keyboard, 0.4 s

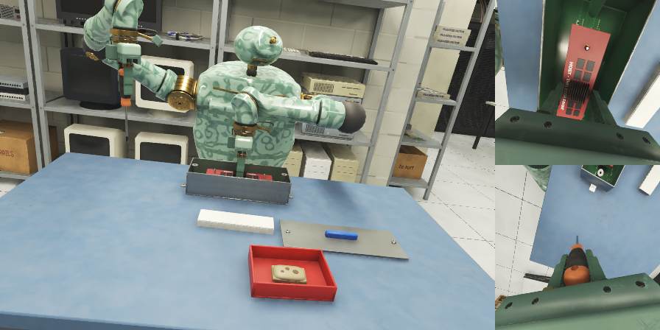R -313 189 947, 0 100 -1, 60 -1 -80, 31. L 23 398 951, 0 100 0, 0 0 -100, 50. Base. Camera 463, 4 36 93, 99 -12 0

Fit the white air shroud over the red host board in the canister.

R> x31 L> d1 r38 s26 z22
